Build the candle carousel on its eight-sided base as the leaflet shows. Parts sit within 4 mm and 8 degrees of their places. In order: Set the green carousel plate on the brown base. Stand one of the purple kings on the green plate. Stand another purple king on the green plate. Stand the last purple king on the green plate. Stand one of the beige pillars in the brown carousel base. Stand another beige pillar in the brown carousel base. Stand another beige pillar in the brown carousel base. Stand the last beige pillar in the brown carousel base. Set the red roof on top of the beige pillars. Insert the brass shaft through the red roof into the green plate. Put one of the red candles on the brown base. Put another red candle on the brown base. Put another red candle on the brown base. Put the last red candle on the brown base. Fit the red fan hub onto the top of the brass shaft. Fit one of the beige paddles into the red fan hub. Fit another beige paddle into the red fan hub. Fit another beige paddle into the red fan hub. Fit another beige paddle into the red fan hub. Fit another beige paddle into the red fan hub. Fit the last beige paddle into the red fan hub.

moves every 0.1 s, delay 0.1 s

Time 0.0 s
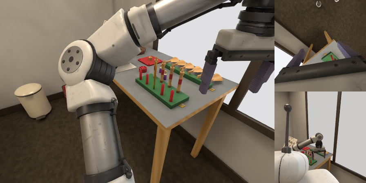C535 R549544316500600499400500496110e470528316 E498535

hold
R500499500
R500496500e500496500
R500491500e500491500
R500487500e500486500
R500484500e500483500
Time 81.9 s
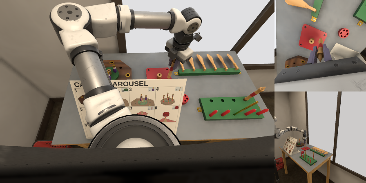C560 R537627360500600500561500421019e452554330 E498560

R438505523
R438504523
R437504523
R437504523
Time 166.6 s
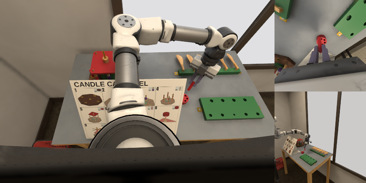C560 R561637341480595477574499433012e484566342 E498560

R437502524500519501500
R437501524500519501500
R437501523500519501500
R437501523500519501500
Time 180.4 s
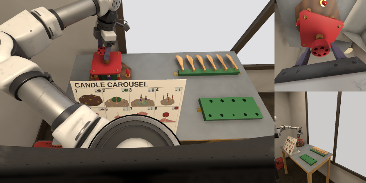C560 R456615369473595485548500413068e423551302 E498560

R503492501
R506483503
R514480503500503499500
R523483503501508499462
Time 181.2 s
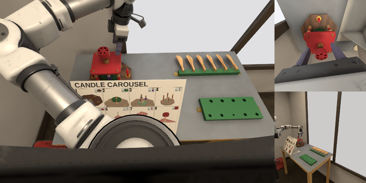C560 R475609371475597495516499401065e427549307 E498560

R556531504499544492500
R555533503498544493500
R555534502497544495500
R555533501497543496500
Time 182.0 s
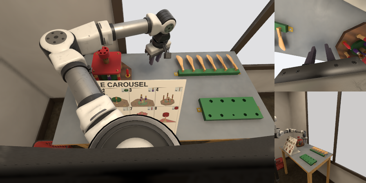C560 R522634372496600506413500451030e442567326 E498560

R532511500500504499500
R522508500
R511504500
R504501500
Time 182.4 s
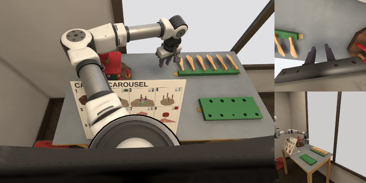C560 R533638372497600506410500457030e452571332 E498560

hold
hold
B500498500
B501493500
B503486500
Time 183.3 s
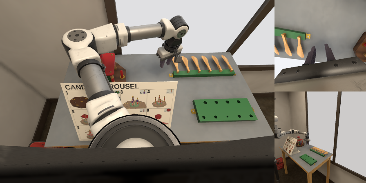C560 R534639372498600506410500456030e451571332 E498560

B510460500
B510459500
B509459500
B509462500
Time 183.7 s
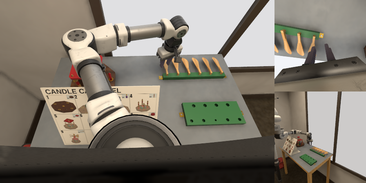C560 R534639372498600506410500456030e450571332 E498560

B508465500
B507470500
B505476500
B504483500
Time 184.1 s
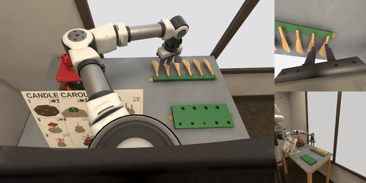C560 R534639372497600506410500456030e451571332 E498560

B502491500
hold
hold
hold
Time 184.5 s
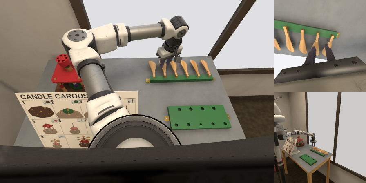C560 R534639372497600506410500456030e453571333 E498560

hold
hold
R508502500499504500500
R516504499498508499500
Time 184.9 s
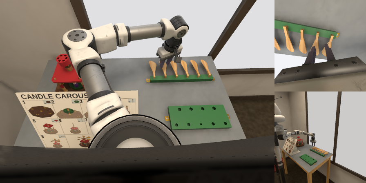C560 R534639372498600506410500457030e453571333 E498560

R527510499497516499500
R533513500496522499500
R535512501497523500500
R530509502498520500500
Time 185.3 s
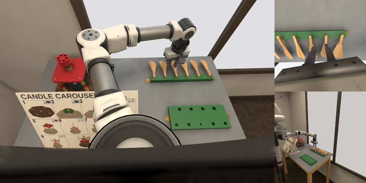C560 R546643372500600501402500481030e461574337 E498560

R521508502499513500500
R512507501500506500500
R505504500500502500500
hold
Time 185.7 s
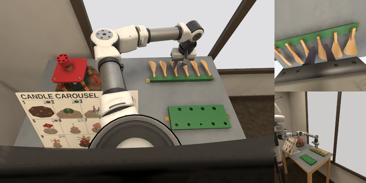C560 R553646373499600500400499496030e470576340 E498560

R500500500
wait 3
R500507499
R500514498
R500520498
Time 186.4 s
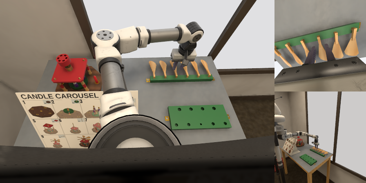C560 R554648372499600500400499497030e470577340 E498560

R500521499
R500519500
R500514500500500500470
R500508500
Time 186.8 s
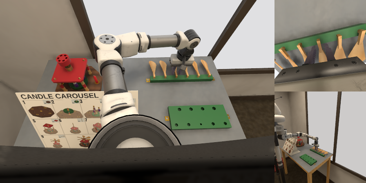C560 R554655372500600500400500497030e471581340 E498560

hold
hold
hold
hold
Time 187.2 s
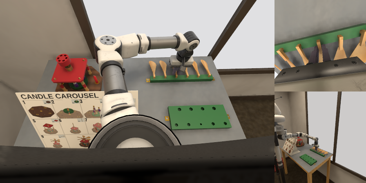C560 R554658372500600500400499497010e471582340 E498560

hold
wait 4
R500490500
R500478500
R498469499500498500500
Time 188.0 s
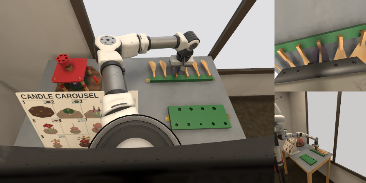C560 R554656372500600500400500497009e471581340 E498560

R494465498500493499500
R482461497501479500500e480484494
R470460497500464500500
R463467497500455500500
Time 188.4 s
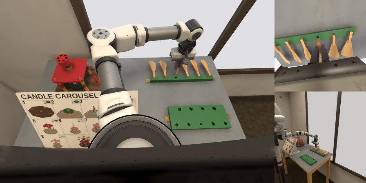C560 R550642371500600501401500483009e466574339 E498560

R461474498500452500500
R460480497500451500500
R458482497500450500500
R458484496500450500500
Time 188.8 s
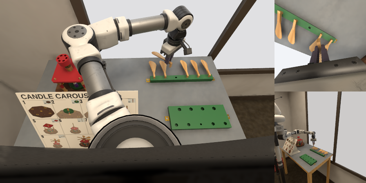C560 R534630370499600500434500425009e452568332 E498560

R458484496500450500500
R458484496500451501500
R457485495500451501500
R457486495500450500500
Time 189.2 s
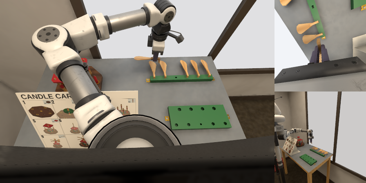C560 R517623369499600500500500400009e439562323 E498560

R458486495500450500500e474492473
R458485495500451500500
R458486495500451500500
R457486494499450500500
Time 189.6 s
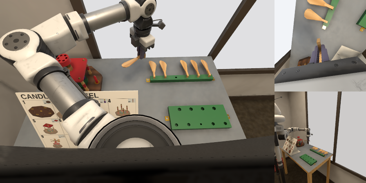C560 R499616367499600499566500425009e428558312 E498560

R458486494499450500500
R458486494500451500500
R458487494500451500500
R457488494499450500500
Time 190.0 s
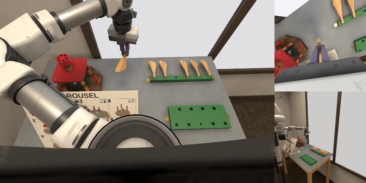C560 R481611364501600498599499487009e420552298 E498560

R457488494499450500500
R457489494499451500500
R457489494500451500500e492490472
R457490495500451499500
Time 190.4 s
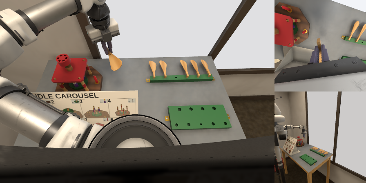C560 R463606362503600497583499556009e415546286 E498560

R456490495500451499500
R453492495500453500500
R451493495500457500500e494500476
R453495495500470500500e491514482
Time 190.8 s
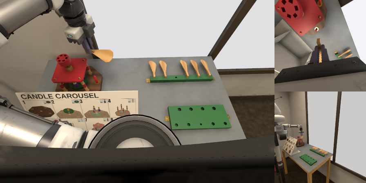C560 R444602360505600500527499596009e413542274 E498560

R458499496500484500500
R470503498500494500500
R481505499500498501500
R491504500
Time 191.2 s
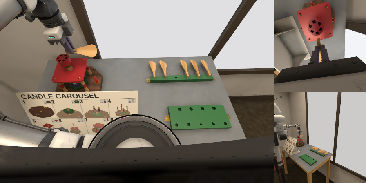C560 R427601358506600501497499600009e410547268 E498560

hold
hold
hold
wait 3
R498502500500500499500
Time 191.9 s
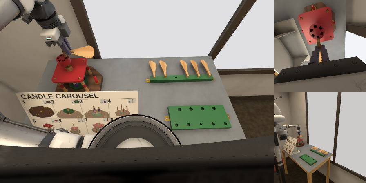C560 R425602358505600501497499600009e410547268 E498560

R496505499499500498500
R497506499
R499505500
R500504500
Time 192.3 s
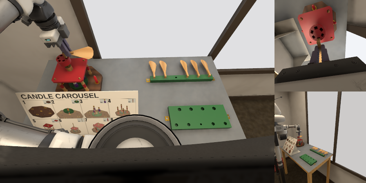C560 R424604358507600500497500600009e410548268 E498560

R500504500
R500505500
R500506500
R500511500
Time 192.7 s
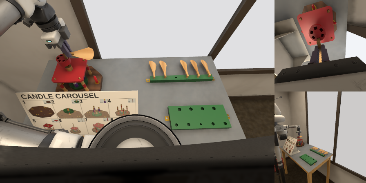C560 R424605358506600500497500600009e410549268 E498560

R499514500
R499514500
hold
hold
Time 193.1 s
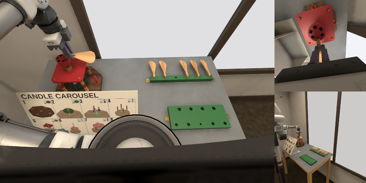C560 R424607359506600501497499600009e409550269 E498560

hold
hold
R499499500
R499492500500500498500
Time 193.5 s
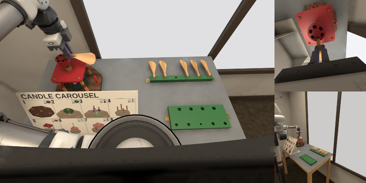C560 R424607358506600500497500600009e409550269 E498560

R500488500500499492500
R501486500500499487500
R500491500501500487500
R500496501501500490500
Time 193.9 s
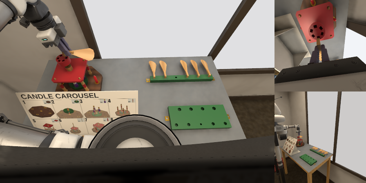C560 R424602358518598501496500600009e409551268 E498560

R500499500500500494500
R500500500500500498500
hold
hold
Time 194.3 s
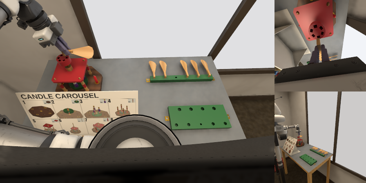C560 R424602358525597501497500600009e408554268 E498560

hold
hold
hold
hold
